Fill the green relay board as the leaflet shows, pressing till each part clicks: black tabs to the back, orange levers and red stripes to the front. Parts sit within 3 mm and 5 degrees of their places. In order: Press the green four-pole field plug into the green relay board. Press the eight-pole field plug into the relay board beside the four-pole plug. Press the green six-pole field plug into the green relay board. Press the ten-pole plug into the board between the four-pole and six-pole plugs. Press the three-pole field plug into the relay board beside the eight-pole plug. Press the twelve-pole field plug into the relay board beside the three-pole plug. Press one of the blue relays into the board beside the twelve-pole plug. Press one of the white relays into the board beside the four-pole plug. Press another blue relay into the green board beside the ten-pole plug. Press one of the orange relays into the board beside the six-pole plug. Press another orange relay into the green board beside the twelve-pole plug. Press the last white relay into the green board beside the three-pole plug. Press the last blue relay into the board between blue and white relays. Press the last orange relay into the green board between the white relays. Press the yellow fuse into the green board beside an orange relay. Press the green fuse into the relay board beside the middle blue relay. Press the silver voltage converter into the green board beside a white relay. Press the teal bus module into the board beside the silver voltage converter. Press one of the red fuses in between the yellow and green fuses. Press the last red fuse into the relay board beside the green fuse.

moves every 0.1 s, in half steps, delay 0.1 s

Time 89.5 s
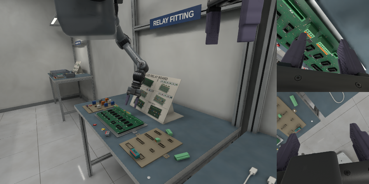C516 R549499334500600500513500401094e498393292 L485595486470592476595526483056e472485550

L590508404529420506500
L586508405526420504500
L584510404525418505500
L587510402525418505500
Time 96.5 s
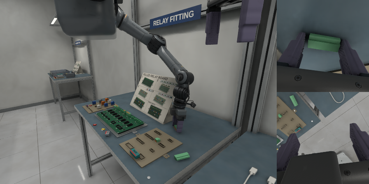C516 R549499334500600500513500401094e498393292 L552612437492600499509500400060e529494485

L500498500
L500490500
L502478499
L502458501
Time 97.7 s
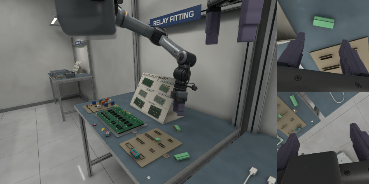C516 R549499334500600500513500401094e498393292 L552587437493600499509500400063e533481496

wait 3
L499500498
L500504492498502499500
L499510484493504498500
L500514473491506497500
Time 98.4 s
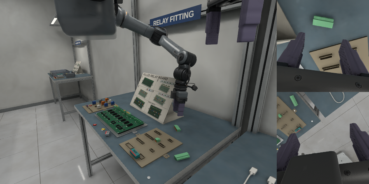C516 R549499334500600500513500401094e498393292 L552587436493600498508499400063e533481496

L500518460486508494500
L499522448480510489500
L499524442477512486500
L501522433474514485500
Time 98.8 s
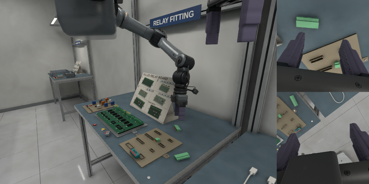C516 R549499334500600500513500401094e498393292 L552591427497599488502488401063e532485495

L504520425471514482500
L506518423470512478500e473540508
L508512424471512473500e467546510
L511506428472510469500e467544508
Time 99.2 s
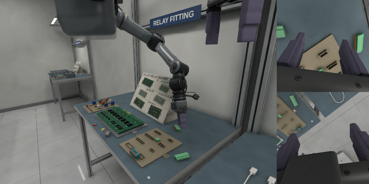C516 R549499334500600500513500401094e498393292 L553596411508594467489468406063e528492495

L517500432472506464500e464544507
L520496442476502461500e460546506
L520490456480496460500e457546505
L523486472484492461500e456544505
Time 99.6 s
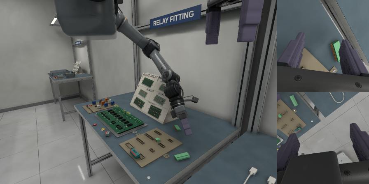C516 R549499334500600500513500401094e498393292 L557597396529581449474456414063e520501496

L523484487490490461500e453544504
L522484504495486462500e451544502
L518484519499480463500e448542501
L514486538504476465500e448538499
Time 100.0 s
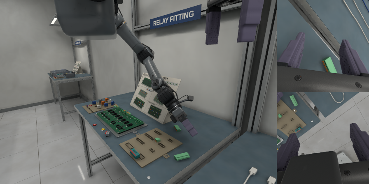C516 R549499334500600500513500401094e498393292 L561593393554565446467457416063e510511497

L507490550510476470500e448536499
L500494561513474475500e449532499
L492498569517472480500e451530498
L485500574518472484500e451526498
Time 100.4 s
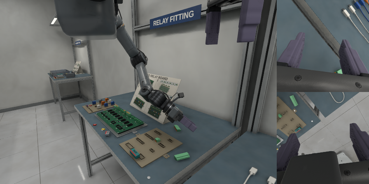C516 R549499334500600500513500401094e498393292 L563591403575554462475470408063e499518497

L479504575519474488500e453524497
L475506575518476490500e457520496
L470506574517476495500e461516497
L468506568518478497500e465514496
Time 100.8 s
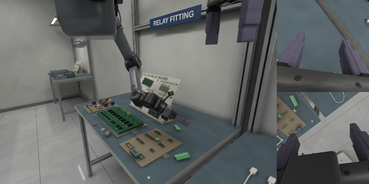C516 R549499334500600500513500401094e498393292 L559591419585550485491485402063e489523497

L470506559516482497500e469512495
L471506549513484500500
L476506539509488501500
L483504528506492500500
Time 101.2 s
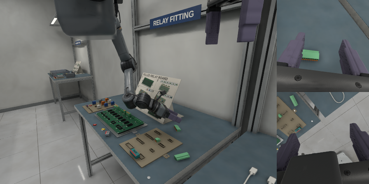C516 R549499334500600500513500401094e498393292 L552593432587550502505496400063e483526497

L489502518504494501500
hold
hold
hold
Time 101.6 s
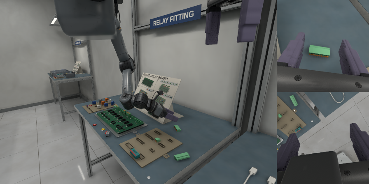C516 R549499334500600500513500401094e498393292 L549593437586550508509499400063e481526497

L500500500
hold
L500506500502500499500
L498516501
L498528501
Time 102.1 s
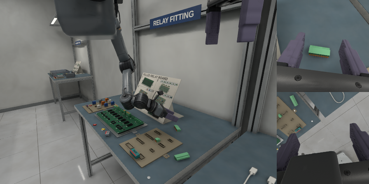C516 R549499334500600500513500401094e498393292 L549594437586550508509500400063e481526496

L501540502
L501538502
L498528499
L498516499
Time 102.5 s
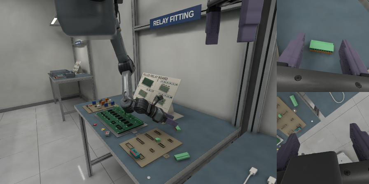C516 R549499334500600500513500401094e498393292 L549601437586550508509500400063e479528493

hold
L501500502
hold
hold
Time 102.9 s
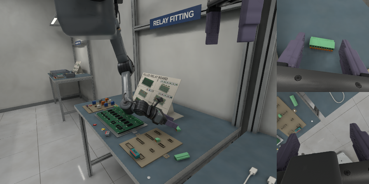C516 R549499334500600500513500401094e498393292 L549603437586550508509500400063e479528492

hold
L502502499
L506506498
L510514499
L514520498
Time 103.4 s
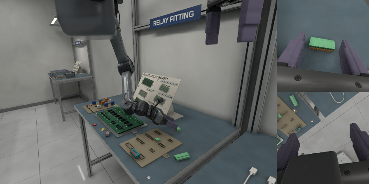C516 R549499334500600500513500401094e498393292 L550604437586550508509500400063e479528492

L515522500
L513520500
L507516502
L504510499500500500460
